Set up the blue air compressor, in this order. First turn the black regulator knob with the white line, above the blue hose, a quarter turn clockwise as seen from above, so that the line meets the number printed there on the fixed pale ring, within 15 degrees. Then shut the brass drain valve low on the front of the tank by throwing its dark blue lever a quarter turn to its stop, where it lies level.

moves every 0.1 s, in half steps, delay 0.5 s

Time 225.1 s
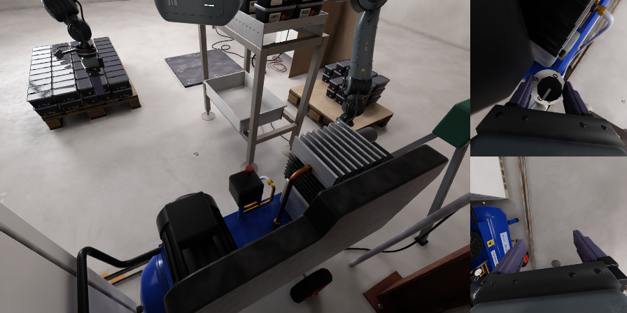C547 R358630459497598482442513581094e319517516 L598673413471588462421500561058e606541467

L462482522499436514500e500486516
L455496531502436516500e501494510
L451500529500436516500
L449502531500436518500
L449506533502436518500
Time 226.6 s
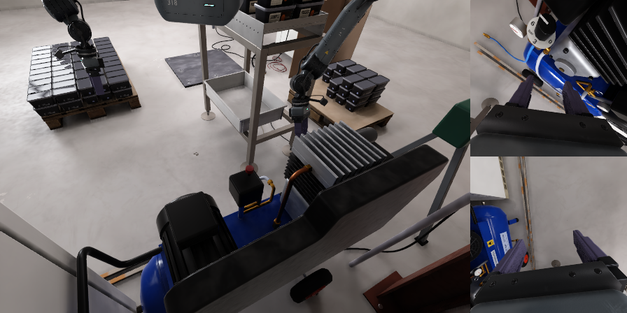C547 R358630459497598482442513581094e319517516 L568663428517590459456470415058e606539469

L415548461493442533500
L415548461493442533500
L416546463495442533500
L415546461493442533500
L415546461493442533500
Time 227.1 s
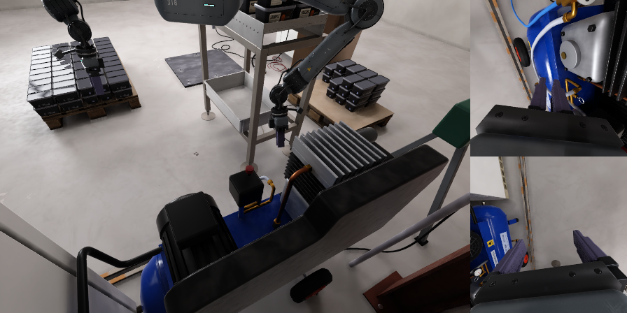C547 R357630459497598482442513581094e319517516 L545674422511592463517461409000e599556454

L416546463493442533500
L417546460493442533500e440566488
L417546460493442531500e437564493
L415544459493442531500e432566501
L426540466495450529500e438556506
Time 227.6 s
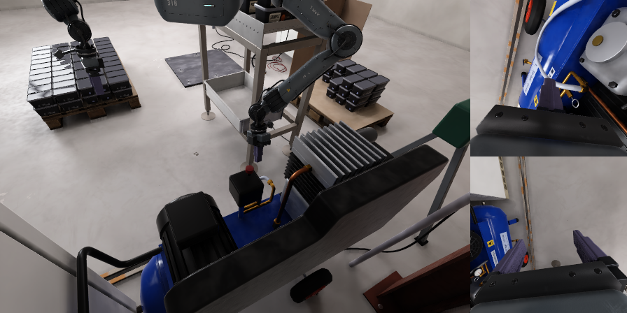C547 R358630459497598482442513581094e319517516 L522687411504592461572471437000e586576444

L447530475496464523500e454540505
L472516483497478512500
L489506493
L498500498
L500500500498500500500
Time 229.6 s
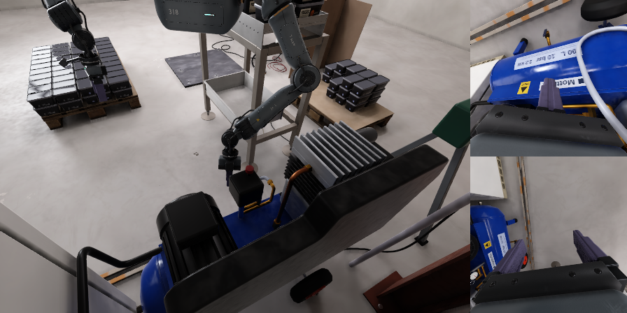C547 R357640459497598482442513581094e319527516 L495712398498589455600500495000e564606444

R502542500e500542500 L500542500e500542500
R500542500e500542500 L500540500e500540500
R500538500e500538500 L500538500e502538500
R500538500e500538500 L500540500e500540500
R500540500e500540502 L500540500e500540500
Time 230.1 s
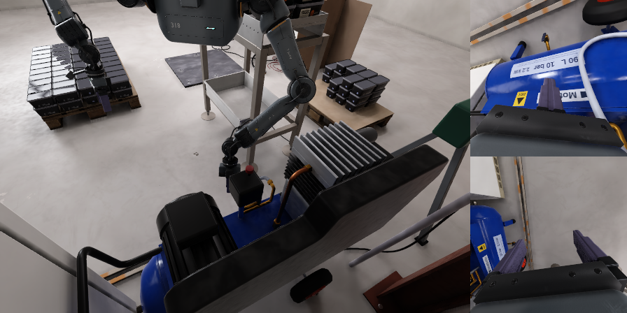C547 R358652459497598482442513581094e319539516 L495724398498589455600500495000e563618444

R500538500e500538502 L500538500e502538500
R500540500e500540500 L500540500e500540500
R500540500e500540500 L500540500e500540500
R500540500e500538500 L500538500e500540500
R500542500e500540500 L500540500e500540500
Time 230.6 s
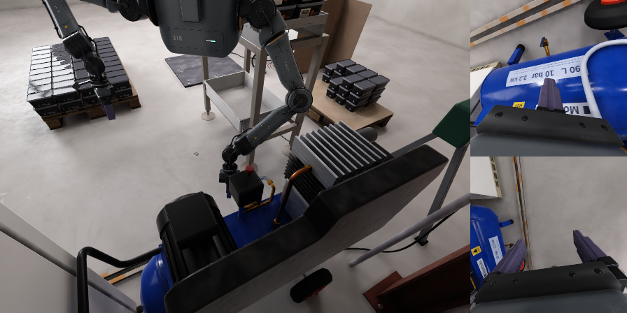C547 R358663459497598482442513581094e319550516 L495735398498589455600500495000e563629444

R500540500e500540500 L500540500e500540500
R500540500e500540500 L500542500e500540500
R500538500e500538502 L500540500e500540500
R500540500e500540502 L500540500e500540500
R500540500e500540500 L500540500e500540500
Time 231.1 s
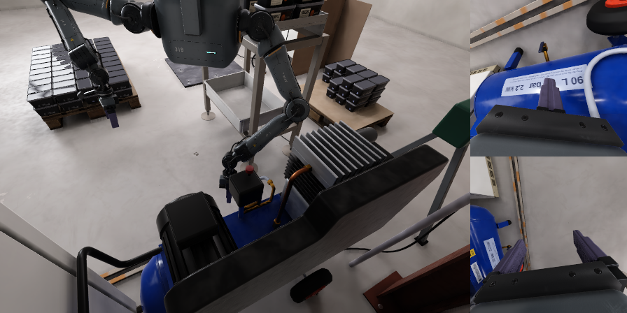C547 R358674459497598482442513581094e319561516 L495746398498589455600500495000e563640444

R500540500e500540500 L500540500e500540500
R500538500e500538500 L500538500e502540500
R500542500e500540500 L500540500e500540500
R500540500e500538500 L500538500e500540500
R500538500e500538502 L500538500e500540500
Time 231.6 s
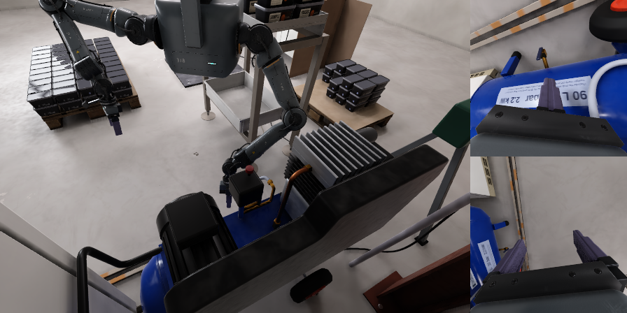C547 R358685459497598482442513581094e319573516 L495758398498589455600500495000e563651444

R500538500e500540502 L500540500e500540500
R500540500e500540500 L500540500e500540500
R500536500e500536500 L500536500e502538500
R500528500e502528502 L500528500e506534499
R500520500e502520502 L500520500e506526499
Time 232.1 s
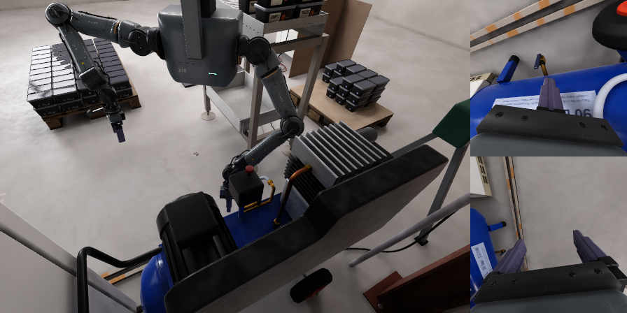C547 R357696459497598482442513581094e319583516 L495768398498589455600500495000e563662444

R500512500e500512502 L500512500e502514500
hold
hold
hold
hold
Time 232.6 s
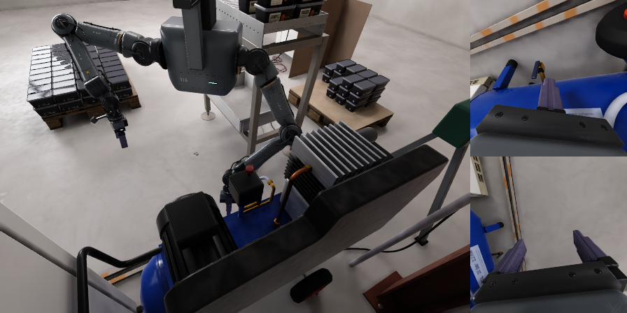C547 R358705459497598482442513581094e319592516 L495777399498589455600500495000e564672444

hold
L499514490
L496530478
L490546465
L485556457502500502500
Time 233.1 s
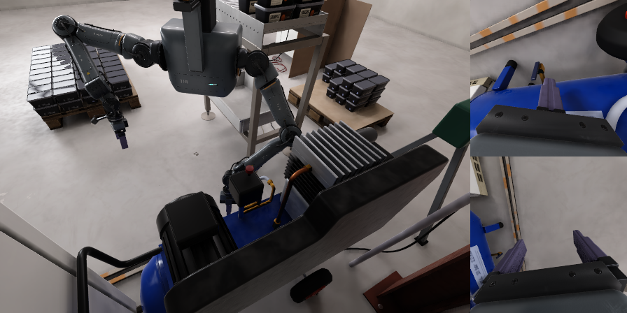C547 R358705459497598482442513581094e319593516 L495777398498589455600500495000e564672444

L476548460
L469532469
L463516476
L460506480
L458508480
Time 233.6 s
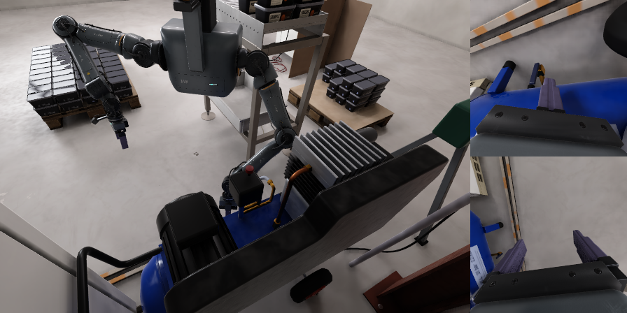C547 R358705459497598482442513581094e319593516 L494787392498590456600500495000e556676443

L458516482e446508488
L462526484e441508490
L468532485e437510497
L479532490e440508502
L485530495e446506504
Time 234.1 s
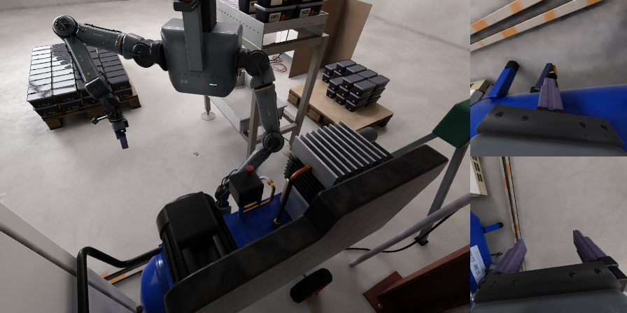C547 R358706459497598482442513581094e319593516 L484792384498590456600500495000e542680441

L492524499
L496516498
L500508500
hold
hold
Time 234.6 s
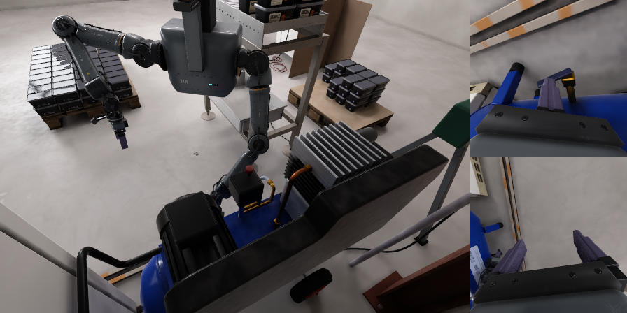C547 R358705459497598482442513581094e319593516 L476800381498590456600500495000e525682440

L497488506
L494470515500500500540
L487450530500500500540
L481440546500500500540
L472440559500500500540
L467448566500500500540e535498506
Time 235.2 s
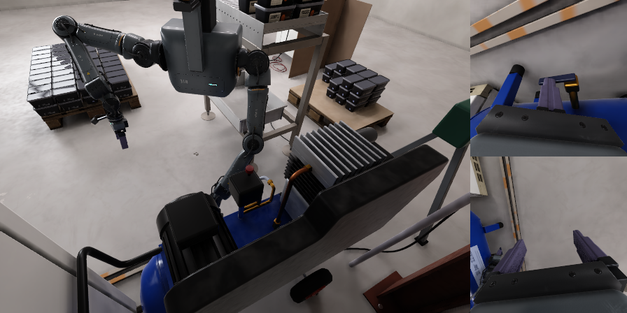C547 R358706459497598482442513581094e319593516 L475802381498590456600500495000e524683441

L463452568500500500540e525498505
L464452564500500500540
L475462551500498500540
L484476536500500500531
L492488519
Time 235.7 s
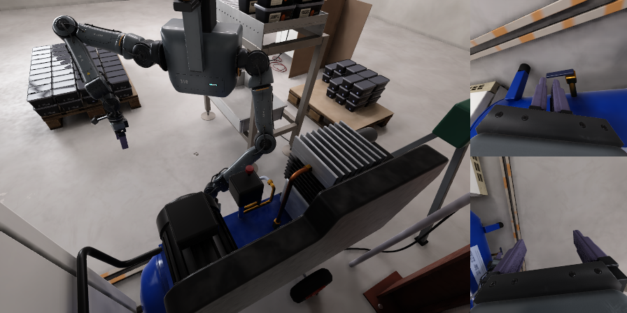C547 R358706459497598482442513581094e319593516 L470787392498590456600500495028e538682442

hold
hold
hold
hold
hold
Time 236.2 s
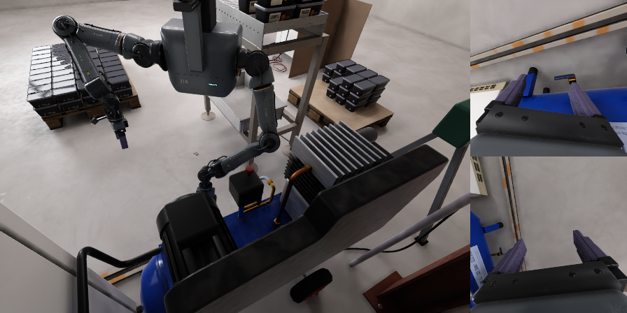C547 R358706459497598482442513581094e319593516 L463777406497590456600501495094e542682443

hold
hold
hold
hold
hold
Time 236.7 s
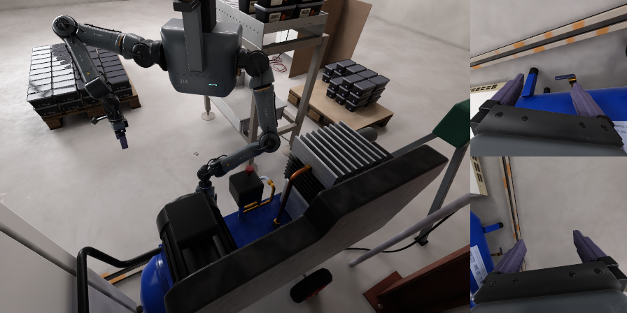C547 R358705459497598482442513581094e319593516 L463777406497590456600500495094e542682443

hold
hold
hold
hold
hold
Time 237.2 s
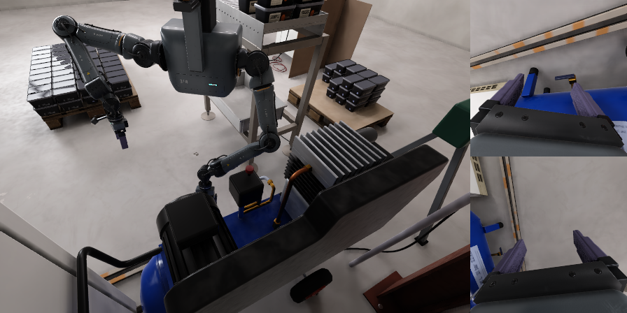C547 R358706459497598482442513581094e319593516 L463777406497590456600500495094e542682443

done
